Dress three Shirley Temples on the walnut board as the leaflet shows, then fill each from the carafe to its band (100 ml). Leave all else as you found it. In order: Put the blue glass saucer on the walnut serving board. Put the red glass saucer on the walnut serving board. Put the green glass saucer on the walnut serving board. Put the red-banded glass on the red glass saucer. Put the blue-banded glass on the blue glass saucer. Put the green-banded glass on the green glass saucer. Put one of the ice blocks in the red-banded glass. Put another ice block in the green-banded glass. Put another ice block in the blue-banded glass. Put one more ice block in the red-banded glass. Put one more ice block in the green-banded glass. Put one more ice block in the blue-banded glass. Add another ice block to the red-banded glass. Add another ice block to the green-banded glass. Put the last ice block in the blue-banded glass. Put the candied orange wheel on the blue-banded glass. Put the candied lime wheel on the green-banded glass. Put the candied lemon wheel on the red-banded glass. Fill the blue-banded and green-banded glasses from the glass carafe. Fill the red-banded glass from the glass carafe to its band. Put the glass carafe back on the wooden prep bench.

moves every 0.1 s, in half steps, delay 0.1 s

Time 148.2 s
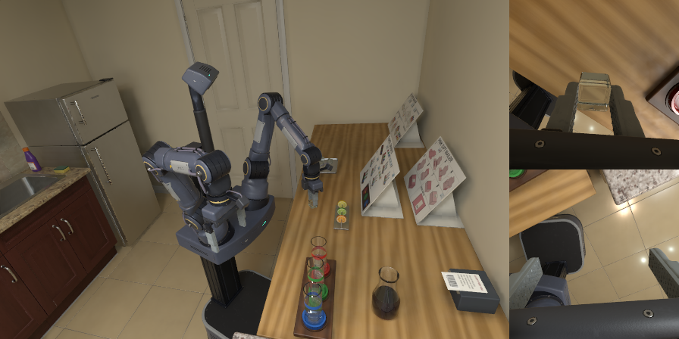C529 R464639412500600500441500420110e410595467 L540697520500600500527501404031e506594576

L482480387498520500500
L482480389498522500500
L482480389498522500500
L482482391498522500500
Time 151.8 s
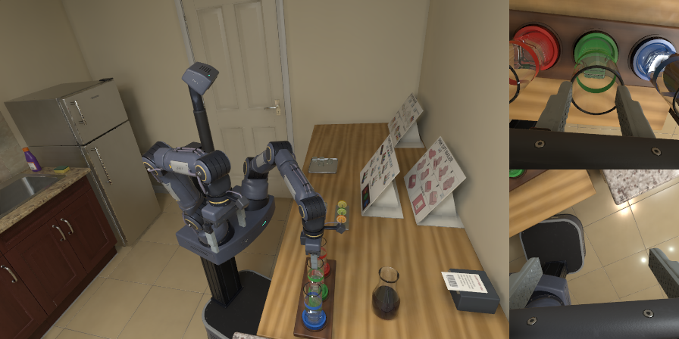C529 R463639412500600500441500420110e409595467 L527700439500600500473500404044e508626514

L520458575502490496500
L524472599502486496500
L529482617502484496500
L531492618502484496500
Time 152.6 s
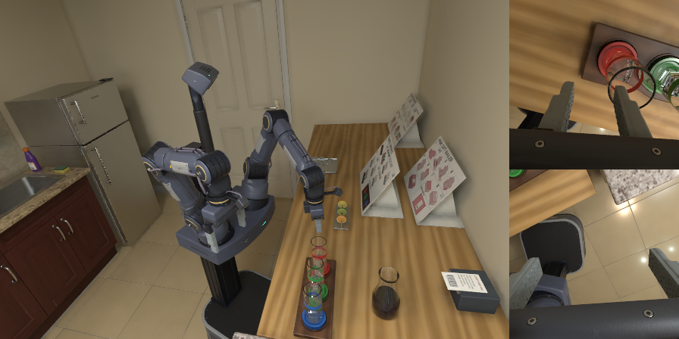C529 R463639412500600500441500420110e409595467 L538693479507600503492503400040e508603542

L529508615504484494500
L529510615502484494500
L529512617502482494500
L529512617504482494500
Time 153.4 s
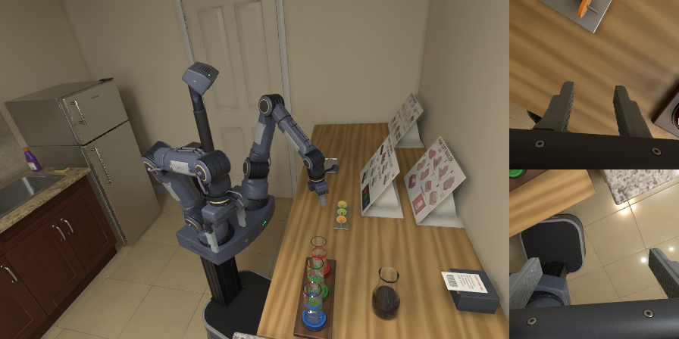C529 R464639412500600500441500420110e410595467 L551698525513599508516506401040e506594570

L529512617504484494500
L527512617504482494500
L526512613504484494500
L529512615504484494500
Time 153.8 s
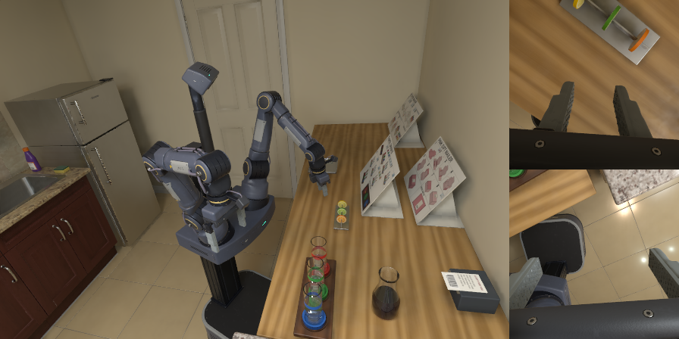C529 R464639412500600500441500420110e410595467 L557701548516598511528507404040e505593582

L529512615502484494500
L529512617502482494500
L527512615504482494500
L529512615504482494500
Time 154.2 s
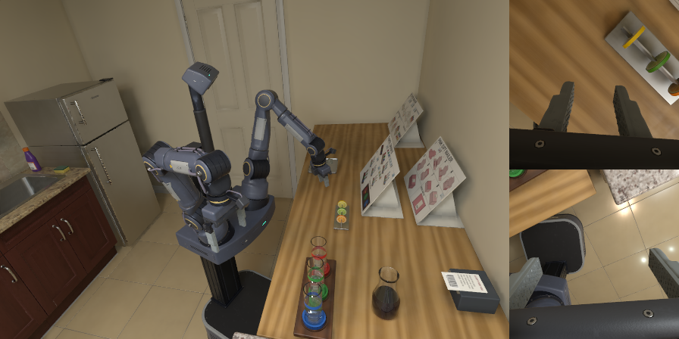C529 R464639412500600500441500420110e410595467 L563704572518597514539506408040e502594591

L528512613504484494500
L529512615502484494500
L527514617504484494500
L527514615504484494500
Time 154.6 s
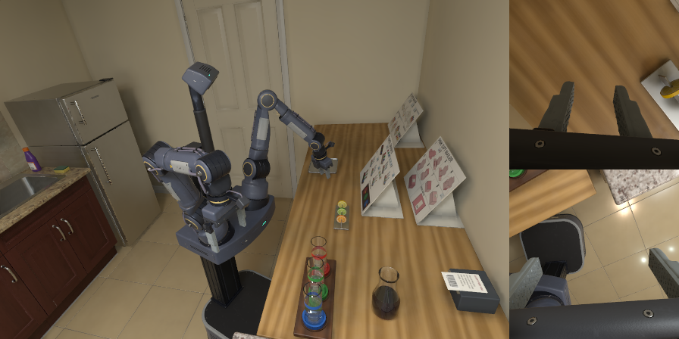C529 R464639412500600500441500420110e410595467 L569707595520596518550506414040e503594593

L526514613504484494500
L528514613502484494500
L529514617502484494500
L527516615504484494500
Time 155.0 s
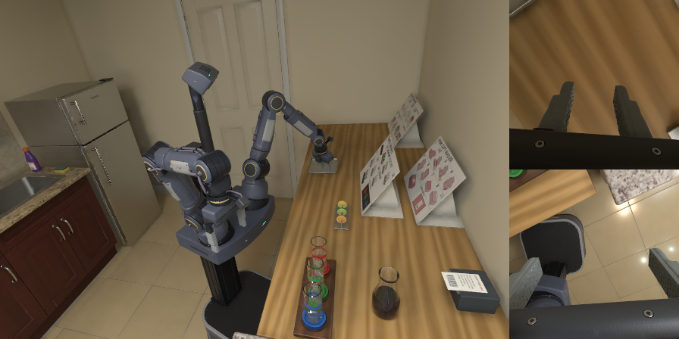C529 R464639412500600500441500420110e410595467 L575710618521595522560505420040e510596592

L526516613504484494500
L526516613504484494500
L526516613502484494500
L525518615502484494500
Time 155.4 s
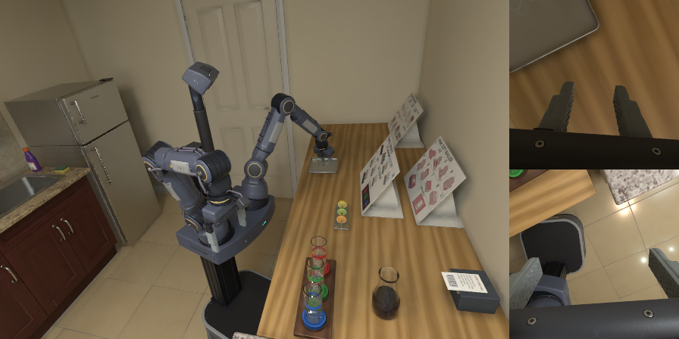C529 R464639412500600500441500420110e410595467 L581714641522594526569504428040e521602595

L524518613504484494500
L526518613504484494500
L528518613504484492500
L526516609502484492500
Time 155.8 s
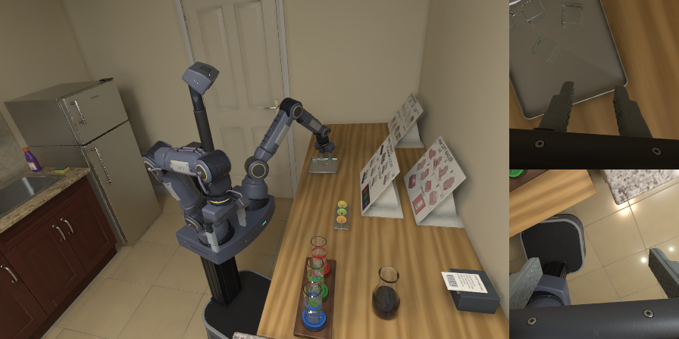C529 R464639412500600500441500420110e410595467 L587718664522593530577502436040e530612603

L521514595502486494500
L516510573502490496500
L508504540
L501500514
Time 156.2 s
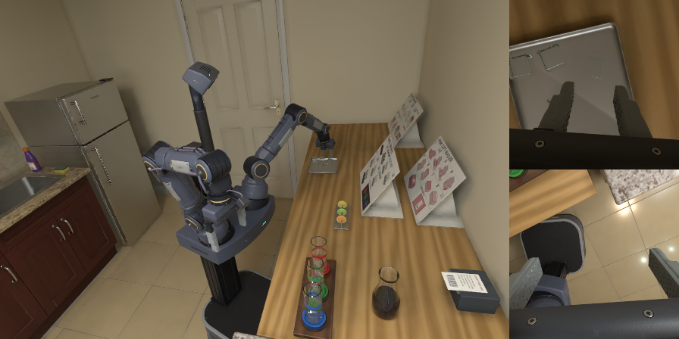C529 R464639412500600500441500420110e410595467 L592721683523592533582500443040e536623613

hold
hold
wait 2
L498496498
L496496496
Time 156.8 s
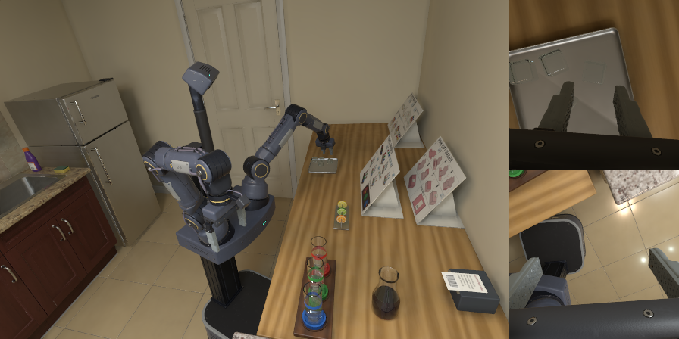C529 R464639412500600500441500420110e410595467 L592721683523591533582500443040e537624614

hold
hold
hold
L504522508500504500500
L511544515500510500500
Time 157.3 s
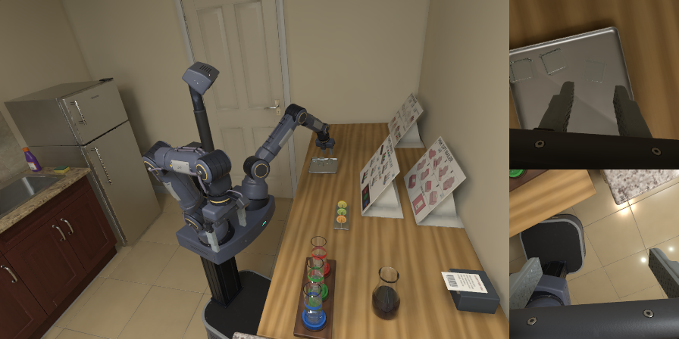C529 R464639412500600500441500420110e410595467 L592721683523591533582500443040e537624613

L513560521500512500500
L513560523500512498500
L511550517
L509536514
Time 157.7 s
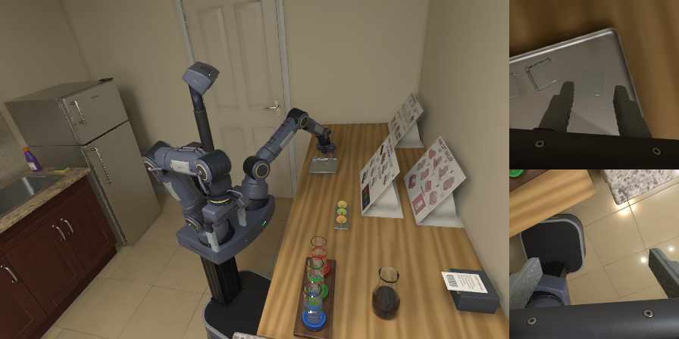C529 R464639412500600500441500420110e410595467 L595732687525592531578500437040e539632619

L504516506
hold
hold
L498498500500500500486
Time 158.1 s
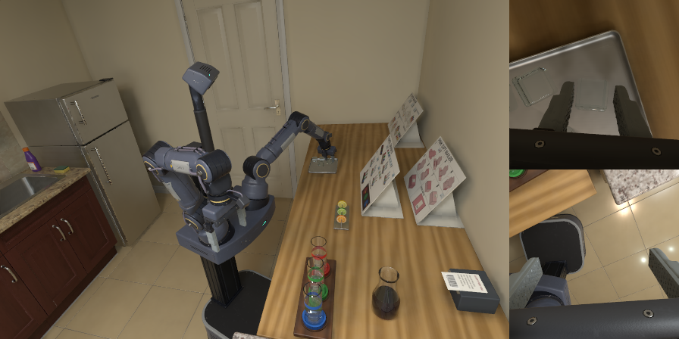C529 R464639412500600500441500420110e410595467 L596737688526591531577500436040e541637622

L498498500
hold
hold
hold
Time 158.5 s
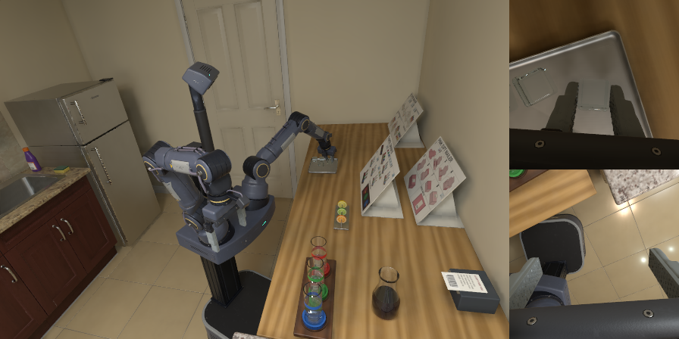C529 R464639412500600500441500420110e410595467 L596737688526592531577500436031e541637622

hold
L498468500
L496442494500502500500
L490432471500508500500
L483448441500516500500
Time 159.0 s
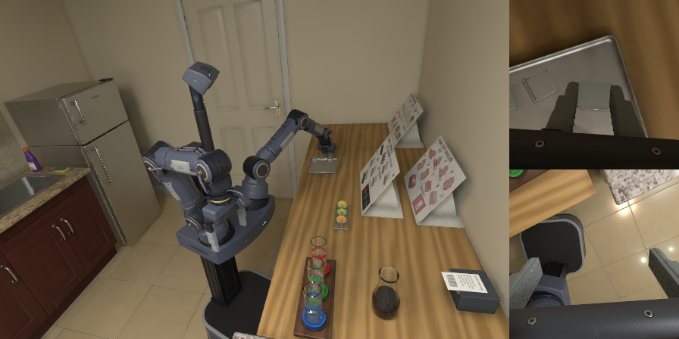C529 R464639412500600500441500420110e410595467 L596730688526591531576500436031e539633621

L477460413500524500500
L474470395500530500500
L472476389500532500500
L472476389500530500500
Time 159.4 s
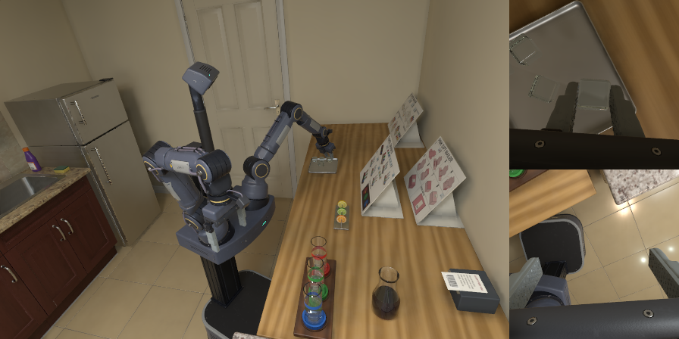C529 R464639412500600500441500420110e410595467 L592722669532591526564500423031e532619614

L471476385498532500500
L470476390498530500500
L470476392498530500500
L472476389500530502500
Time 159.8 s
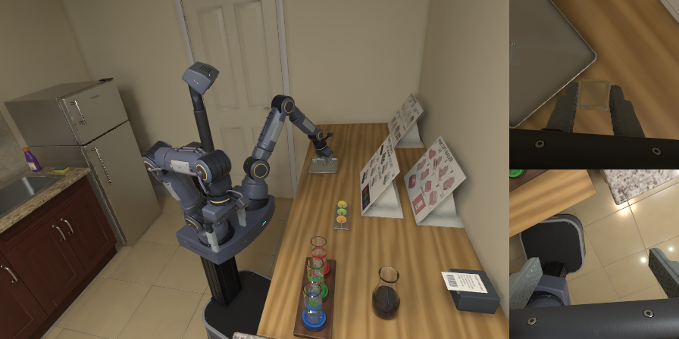C529 R464639412500600500441500420110e410595467 L586718646537591519545500411031e521607608

L472476387500532502500
L472478389500532500500
L470478390498532500500
L470478390498530500500
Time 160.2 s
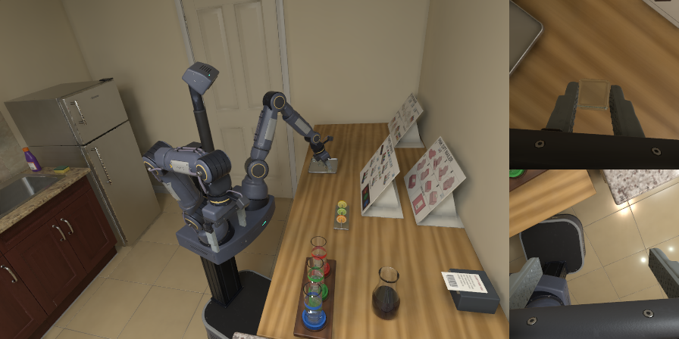C529 R464639412500600500441500420110e410595467 L580713623540591510524501403031e511600602

L470478388498530500500
L469478386498532500500
L472480387500532500500
L470480388500532500500
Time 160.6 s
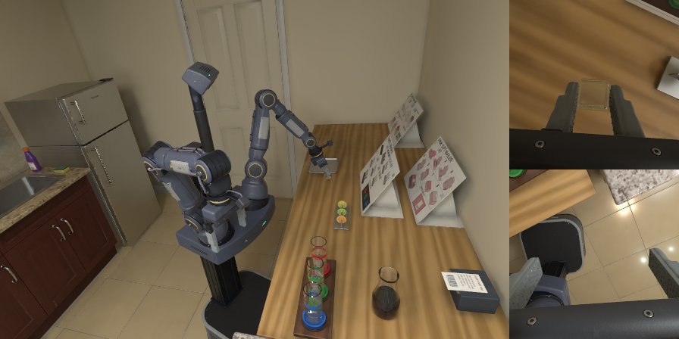C529 R464639412500600500441500420110e410595467 L574709600541591501502500400031e501595600

L470480388498530500500
L467480386498532500500
L469480386500532500500
L470482388500532500500
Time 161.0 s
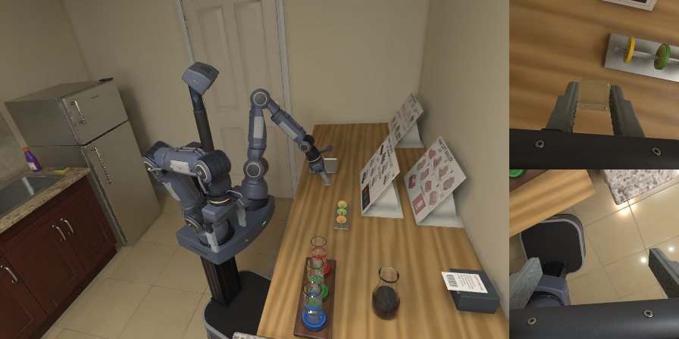C529 R464639412500600500441500420110e410595467 L568705577540591492480500402031e495594601

L468482388498532502500
L468480388498532502500
L470480390498530500500
L470482390500530500500
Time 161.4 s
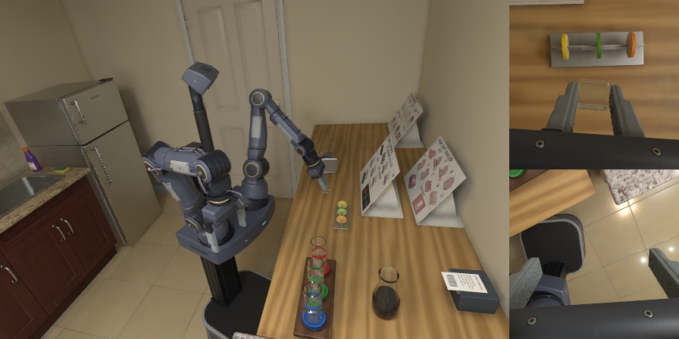C529 R464639412500600500441500420110e410595467 L561701554537592483458500409031e495594601

L468482390500532500500
L467480386498532500500
L468480390498532500500
L468480390498532500500
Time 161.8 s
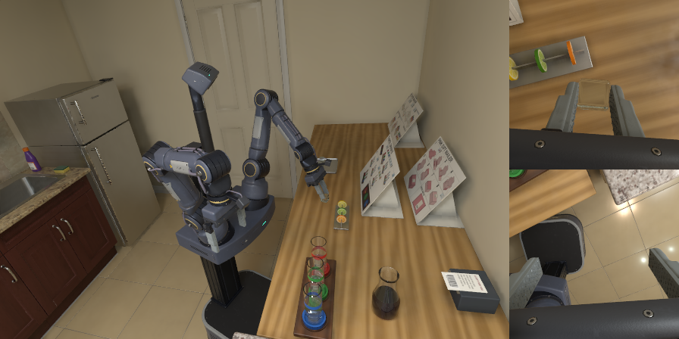C529 R464639412500600500441500420110e410595467 L555697531532591476439500420031e502595597

L468480390498532500500
L466480388500532500500
L466480390500532500500
L468480390498532500500
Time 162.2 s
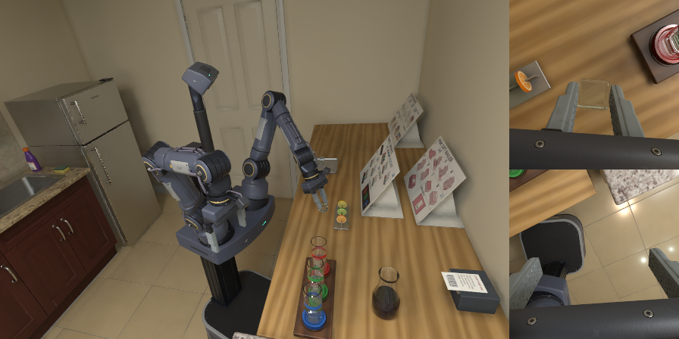C529 R464639412500600500441500420110e410595467 L548694507526592469423500436031e510596588

L468480392498532500500
L468480390498532500500e545520437
L466482390500532500500e544524433
L468484392500530500500e538528430
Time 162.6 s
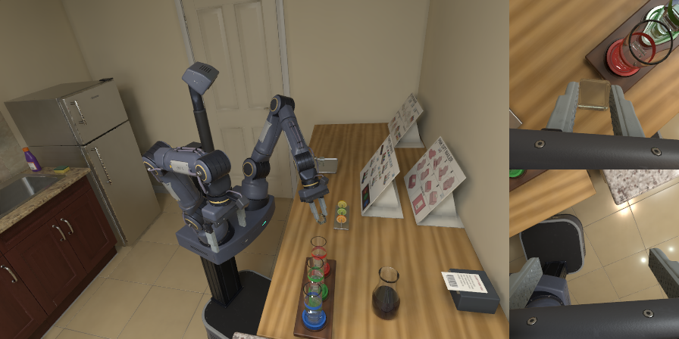C529 R464639412500600500441500420110e409595467 L542690484518592464411500455031e518599576

L466486390498530498500e534530424
L468488392498530498500e530534420
L468492394498530500500
L466494390498532500500
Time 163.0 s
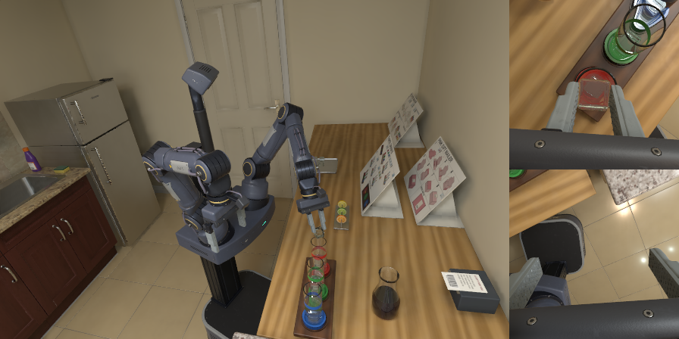C529 R464639412500600500441500420110e409595467 L535687462510592461403500476031e526605560

L466496390498532500500
L466498392500532500500
L466502390500532500500
L466504392498532498500
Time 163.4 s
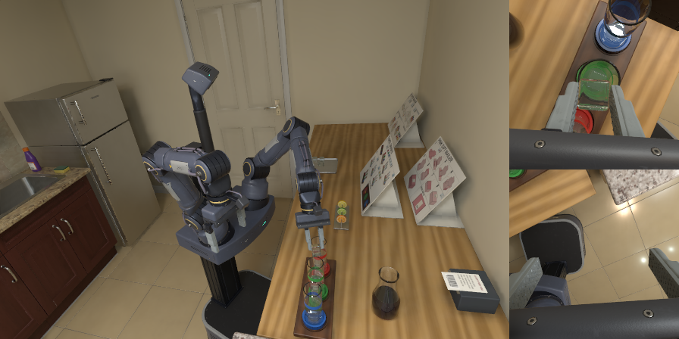C529 R464639412500600500441500420110e409595467 L528687439500592460400500499031e529615541

L466506392498530498500
L468510396498530500500
L473518413498526500500
L482520435498520498500
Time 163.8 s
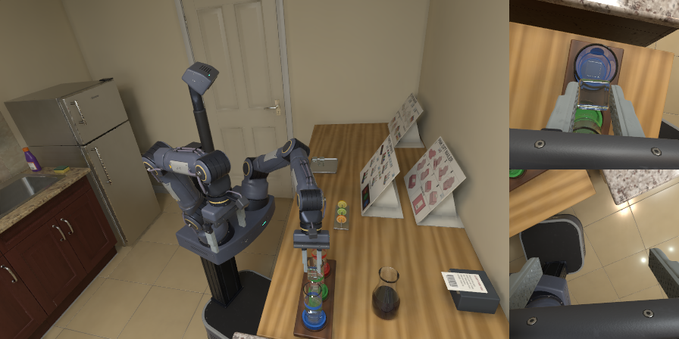C529 R463639412500600500441500420110e409595467 L521690417491592461402499521031e524630520

L490512465
hold
L500496502498500500500
hold
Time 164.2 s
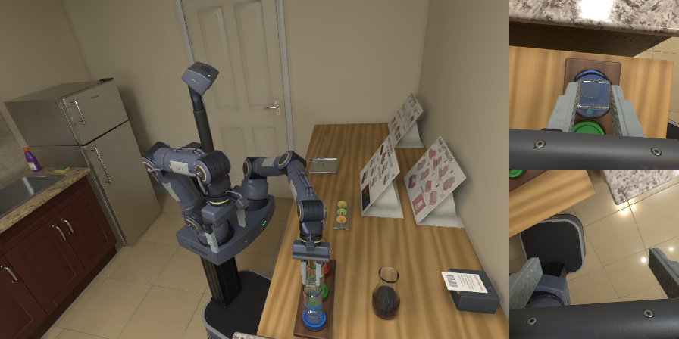C529 R463639412500600500441500420110e409595467 L519692410489592461404500527031e519639511

hold
hold
hold
L500498506
L500498508
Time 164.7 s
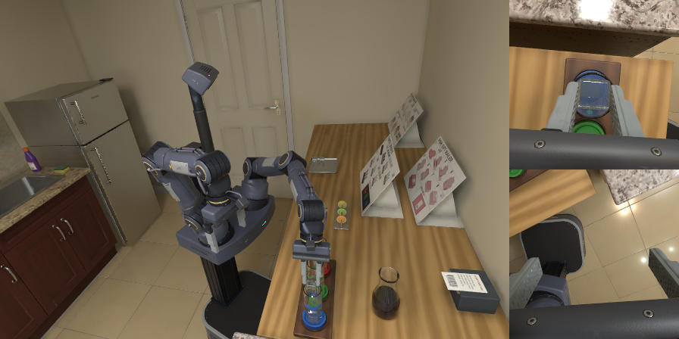C529 R463639412500600500441500420110e409595467 L519692410489591461404500527031e519639511

hold
L500498504
L500498504
hold
L500504504
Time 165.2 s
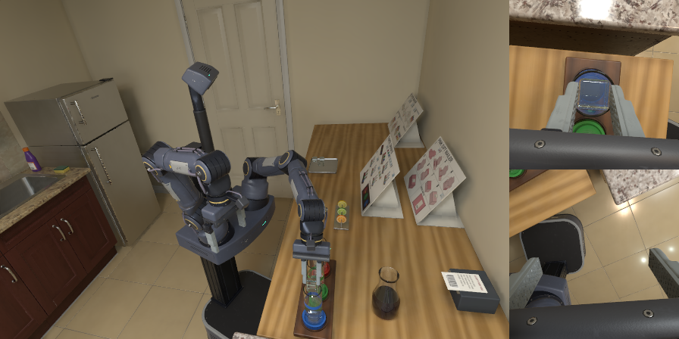C529 R463639412500600500441500420110e409595467 L519692410489591461404500527031e520639512

L500518506
L500530508
L500534506
L500526504500500500513
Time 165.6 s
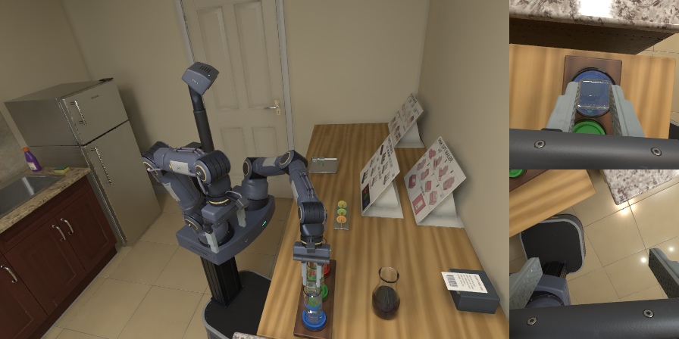C529 R463639412500600500441500420110e409595467 L520696411489591461404500527031e521639512

hold
L500502504
hold
hold
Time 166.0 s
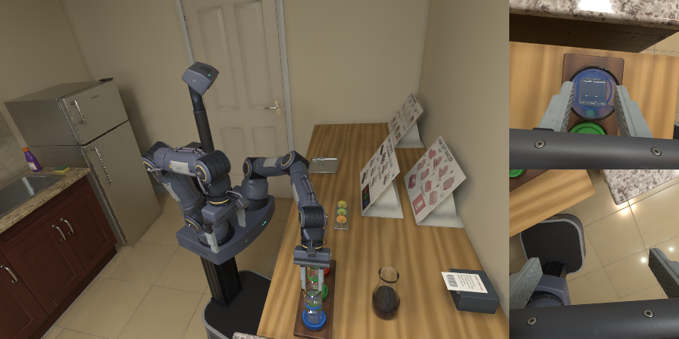C529 R463639412500600500441500420110e409595467 L520699411489591461404500527044e522640512

hold
hold
hold
L503482524500496500496
L511466549500490502500
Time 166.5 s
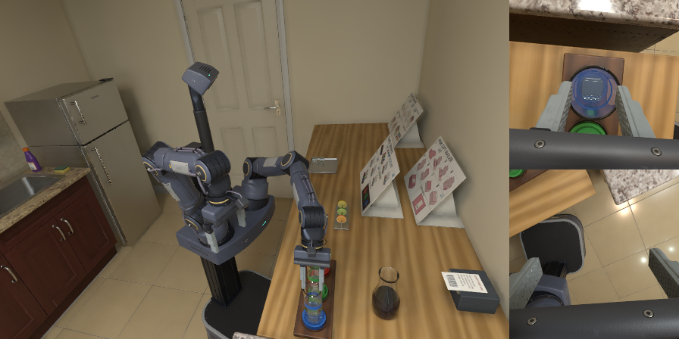C529 R463639412500600500441500420110e409595467 L520699411489591461404500527044e522640512

L521462583502482504500e542438574
L524476605504476506500
L525484617504474506500
L525488617504472506500
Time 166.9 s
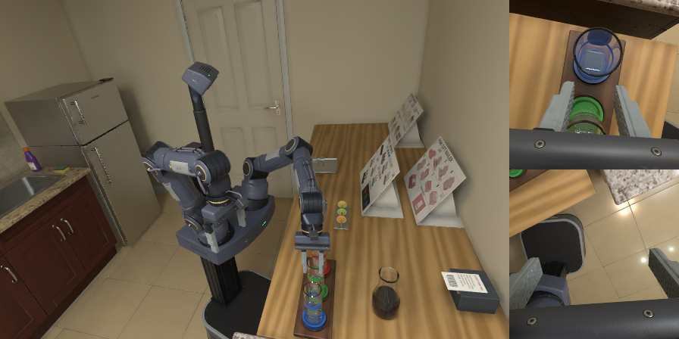C529 R464639412500600500441500420110e409595467 L523694425492592461401498516040e529628526

L527490619504474506500
L527494619506474506500
L527500619506474506500
L525504621504474506500
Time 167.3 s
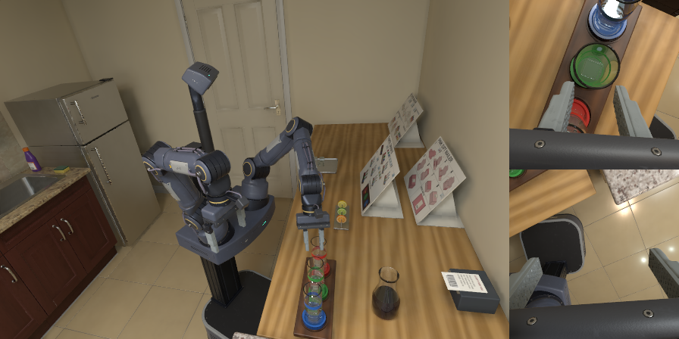C529 R463639412500600500441500420110e409595467 L529692449496593462400494497040e532615546

L525506619504474506500
L525508619506474504500e487470587
L525510617506474504500
L525512617504474506500
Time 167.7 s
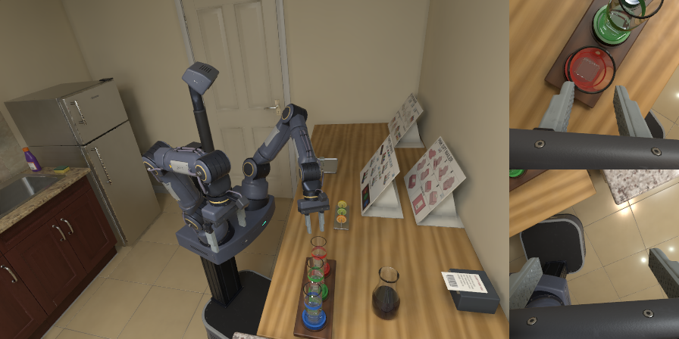C529 R464639412500600500441500420110e409595467 L534693473499594465403491478040e529607565

L527512619504474506500
L525512617506474506500
L525512615506474506500
L525512617504472506500
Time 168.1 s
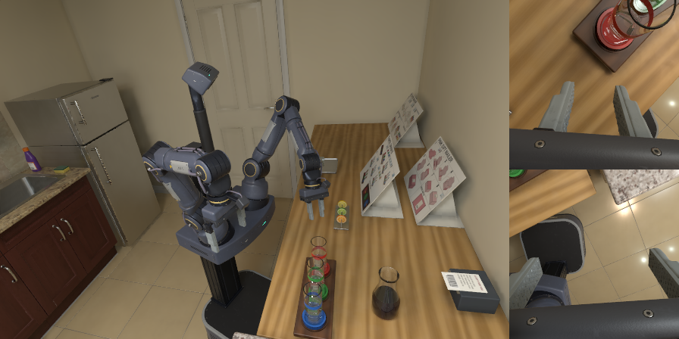C529 R464639412500600500441500420110e410595467 L540696496502595468409489460040e523602582

L525512617504472504500
L525510615504474504500
L525510617506474506500
L525512617506474506500
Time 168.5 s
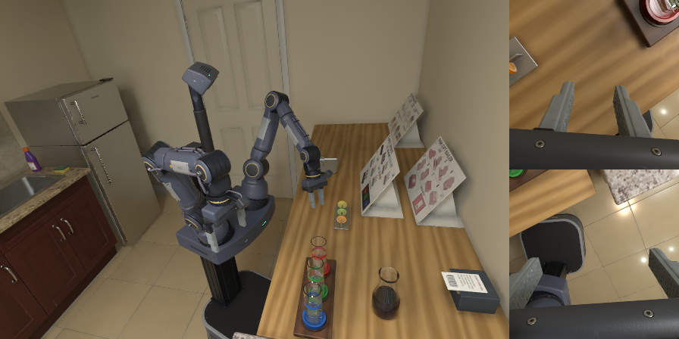C529 R464639412500600500441500420110e410595467 L545699520505596471419487443040e512598594

L525512617506472504500
L523512617504472504500
L523510619504472504500
L523512617504476506500
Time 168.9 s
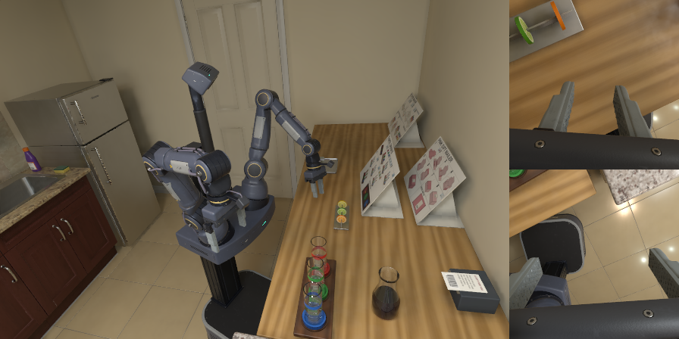C529 R464639412500600500441500420110e410595467 L550701544507597476432487428040e501595599

L525512617506476506500
L525512619506474504500
L523512619506472504500
L523512617504474504500
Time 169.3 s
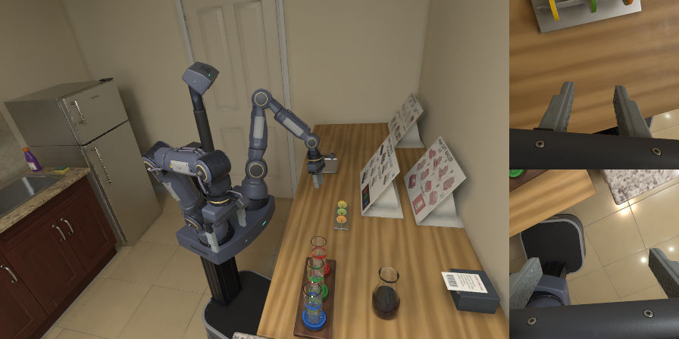C529 R464639412500600500441500420110e410595467 L556704568507598480447487416040e497594600

L523512615504474506500
L525514617506472506500
L523514617506472504500
L523514617506474504500
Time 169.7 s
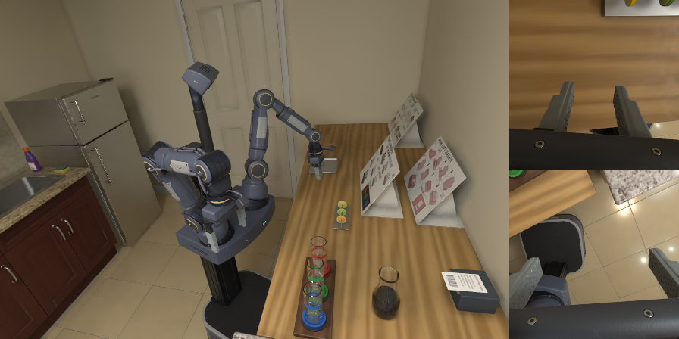C529 R464639412500600500441500420110e410595467 L561707591507598484464488408040e500595601

L523514617504474504500
L523516617504474504500
L521516615506474506500
L523516615506474506500
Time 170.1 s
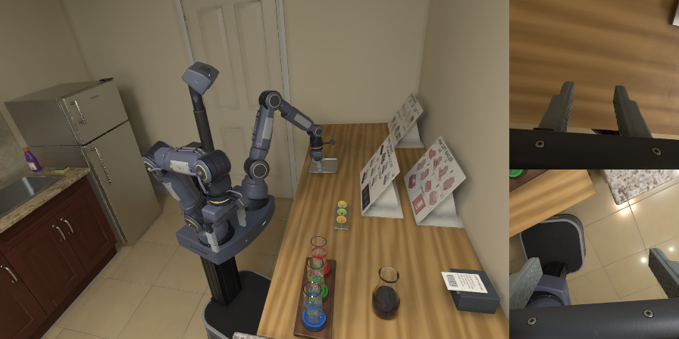C529 R464639412500600500441500420110e410595467 L566710615507599488482490402040e508599603

L523516615504474504500e544534534
L521516615504474504500
L521516617506472504500
L522516613506472504500
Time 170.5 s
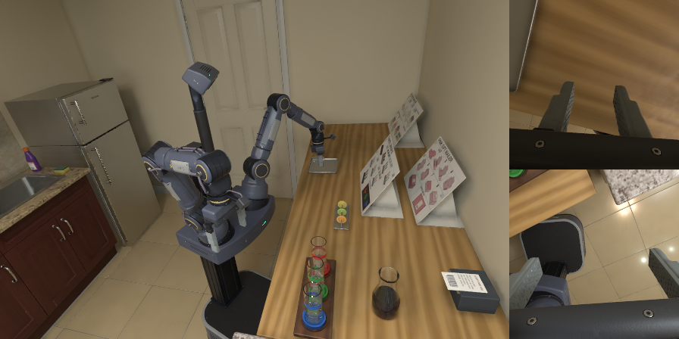C529 R464639412500600500441500420110e410595467 L571713639505600492501492400040e517606610

L523516615506472504500
L521516615504474504500
L521516615504474504500
L520516613504474504500
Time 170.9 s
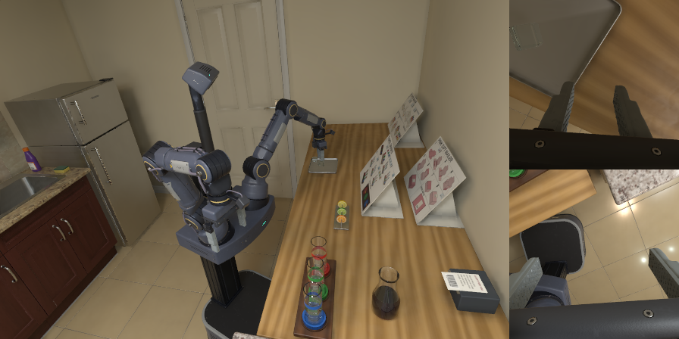C529 R464639412500600500441500420110e410595467 L576717662503600496521496402040e527617618

L520514597506478504500
L514510575504484502500
L506504542504490500500
L499500514502496500500
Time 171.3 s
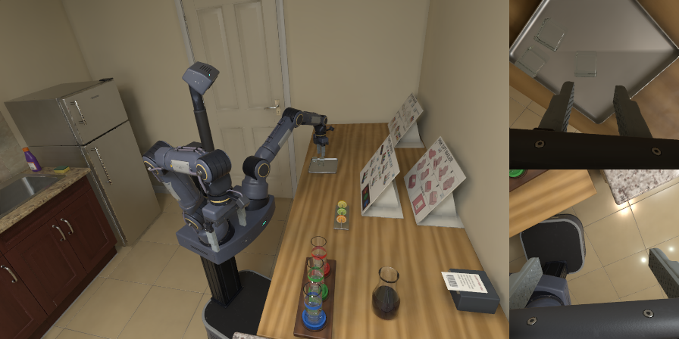C529 R464639412500600500441500420110e410595467 L580720682500600499536499407040e534633627

hold
hold
hold
hold
L498498498
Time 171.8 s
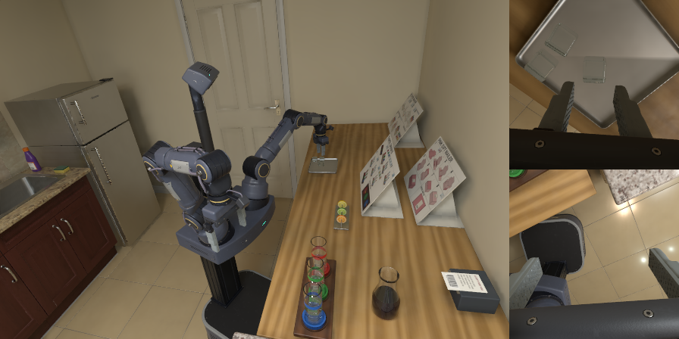C529 R464639412500600500441500420110e410595467 L581721684500600500538500407040e534634628

L498498496
hold
hold
hold
L496522500500492500500
